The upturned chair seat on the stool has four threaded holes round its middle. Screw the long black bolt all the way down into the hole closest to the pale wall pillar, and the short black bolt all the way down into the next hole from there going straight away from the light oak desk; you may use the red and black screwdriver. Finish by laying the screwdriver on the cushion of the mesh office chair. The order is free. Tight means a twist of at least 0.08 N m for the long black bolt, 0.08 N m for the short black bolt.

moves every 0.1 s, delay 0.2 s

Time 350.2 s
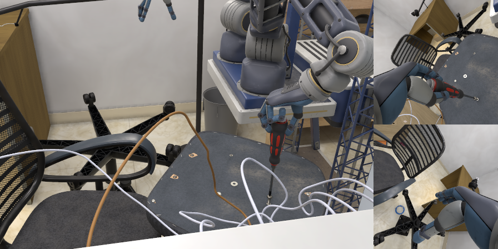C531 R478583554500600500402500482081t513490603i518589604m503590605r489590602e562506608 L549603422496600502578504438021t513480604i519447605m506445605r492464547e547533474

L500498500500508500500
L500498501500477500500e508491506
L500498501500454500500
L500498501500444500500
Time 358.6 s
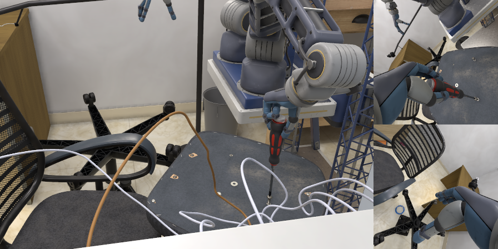C531 R478583554500600500402500482081t513490603i518589604m503590605r489590602e562506608 L549604422497600503553505415021t513480604i521447605m506445605r492464547e546535472

L499498500499442500500
L500498500499442501500
L500498500500442501500
L501498500500443500500
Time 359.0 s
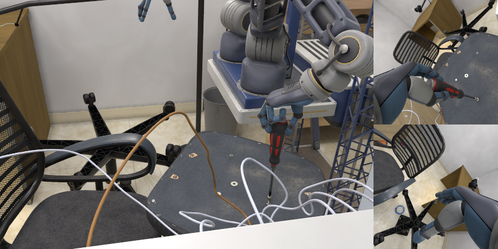C531 R478583554500600500402500482081t513490603i518589604m503590605r489590602e562506608 L549604421496600499598504482021t513480604i521447605m506445605r492464547e548524484

L501499500500443500500
L501499500500442500500
L501499500500446500500
L501500500499467500500
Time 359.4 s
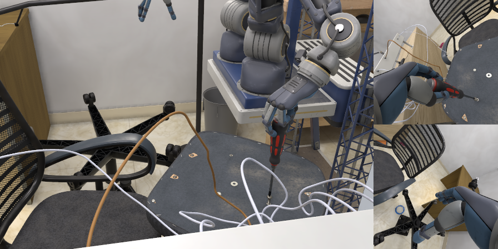C531 R478583554500600500402500482081t513490603i518589604m503590605r489590602e562506608 L549604421497600496577505564021t513480604i521447605m506445605r492464547e546514502

L501501500499492499500
L501500500500522499500
L500500500500547500500
L501500500500557500500
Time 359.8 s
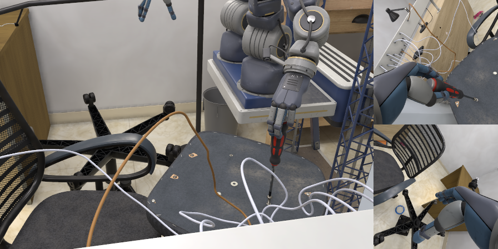C531 R478583554500600500402500482081t513490603i518589604m503590605r489590602e562506608 L549604421498600495551505586021t514480604i521447605m506445605r492464547e546513506

L502500501500559500500
L502500502500559500500
L502500502500558500500
L501500501500558500500
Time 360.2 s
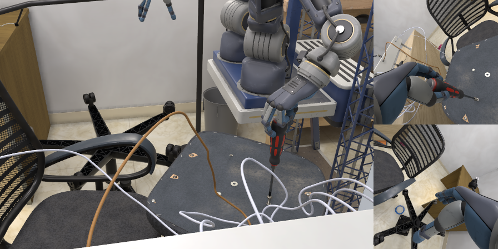C531 R478583554500600500402500482081t513490603i518589604m503590605r489590602e562506608 L549604421496600498598504520021t514480604i521447605m506445605r492464547e547522487

L501500501501558500500
L502500501501558500500
L502500500501554501500
L501499500500534501500
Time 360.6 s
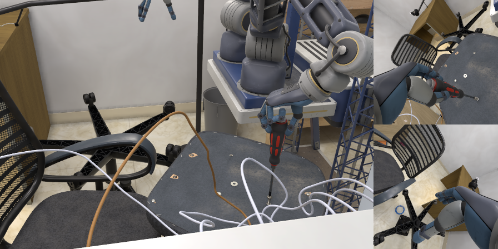C531 R478583554500600500402500482081t513490603i518589604m503590605r489590602e562506608 L549604422496600502578504438021t514480604i521447605m506445605r492464547e547533474

L500498501500508500500
L500498501500477500500
L500498500500454500500
L500498500500444500500
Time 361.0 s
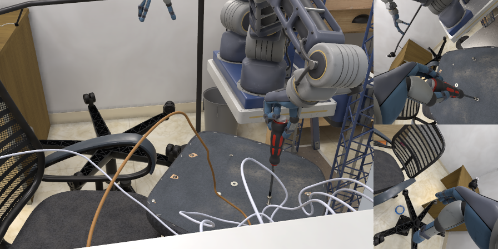C531 R478583554500600500402500482081t513490603i518589604m503590605r489590602e562506608 L549604422497600504552505415021t514480604i521447605m506445605r492464547e546535472

L499498501500442500500e506473529
L500498500499441500500
L500498500499442500500
L500498500500443500500
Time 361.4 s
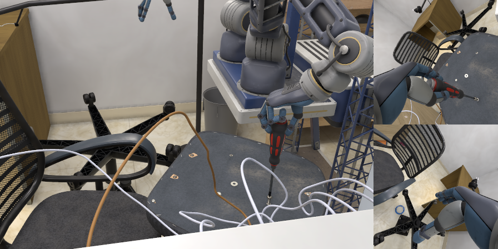C531 R478583554500600500402500482081t513490603i518589604m503590605r489590602e562506608 L549604421495600500598504482021t514480604i521447605m506445605r492464547e548524484

L501498500500442501500
L501499500500442500500
L502499500500446500500
L502500500499467500500
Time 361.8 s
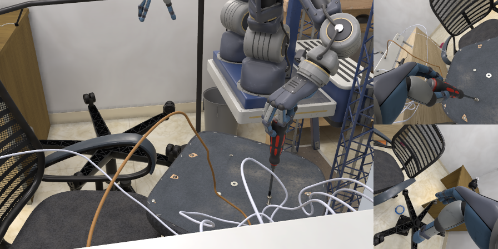C531 R478583554500600500402500482081t513490603i518589604m503590605r489590602e562506608 L549603421497600496577505564021t514480604i521447605m506445605r492464547e546514502

L501501500499492499500
L500500499500523499500
L500500500500547500500
L502500501500557500500
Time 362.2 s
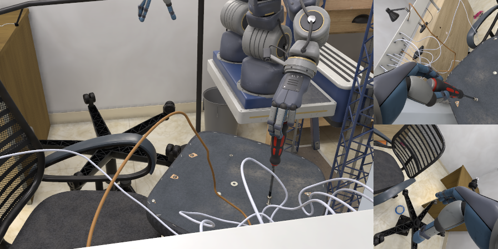C531 R478583554500600500402500482081t513490603i518589604m503590605r489590602e562506608 L549604421498600495551505586021t514480604i521447605m506445605r492464547e545513505

L501500501500559500500
L501500501500559500500
L502500502500558501500
L502500502501558501500
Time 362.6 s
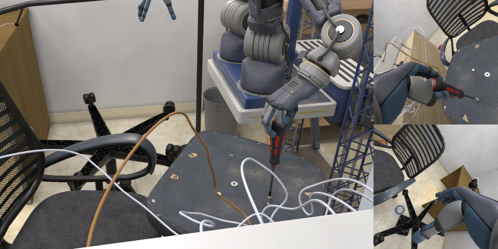C531 R478583554500600500402500482081t513490603i518589604m503590605r489590602e562506608 L549604421496600498598504520021t514480604i521447605m506445605r492464547e547522487

L502500501501558500500
L502500500500558500500t500478493
L502500501500553500500
L500500501500533500500
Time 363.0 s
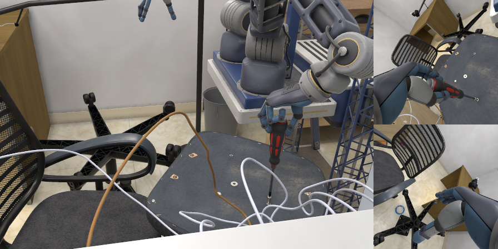C531 R478583554500600500402500482081t513490603i518589604m503590605r489590602e562506608 L549604422496600502578504438021t514480604i521447605m506445605r492464547e547533473

L500500500500512500500
hold
hold
L500499501
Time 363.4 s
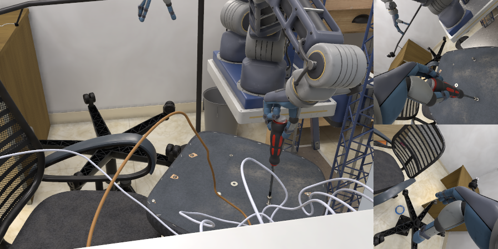C531 R478583554500600500402500482081t513490603i518589604m503590605r489590602e562506608 L549604422497600504547504412021t514480604i521447605m506445605r492464547e545536471

L500498501500496500500
L500498501500476500500
L501498501500454500500
L501498500500444501500
